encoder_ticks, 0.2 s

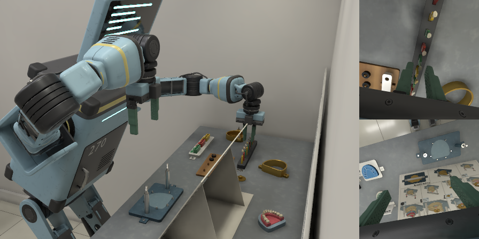R joints 152 37 -85 116 -51 100 -96, 340 -135 334, 0 0 -100, 0 100 0, 110. L joints 100 65 -71 88 -96 96 113, 514 458 83, -1 1 -100, 100 2 -1, 22. Torso joints 423. Base. Camera 795 -964 693, -36 86 -35, 92 39 0
3780,2473,1078,3367,1469,3186,951,110,3190,2792,1240,3054,952,3141,3333,22,423,0,0,2048

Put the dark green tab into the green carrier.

3779,2474,1077,3368,1469,3186,951,110,3152,2792,1233,3052,935,3094,3331,22,423,0,0,2048
